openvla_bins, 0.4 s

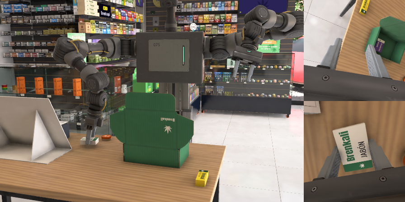R -292 182 1544, -20 96 21, 12 -19 97, 50. L 356 -94 1308, -30 92 -26, -95 -28 12, 45. Base. Camera 494, -1 -98 -18

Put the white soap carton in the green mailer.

196 87 84 135 37 116 103 128 128 128 128 128 128 104 128 128 128
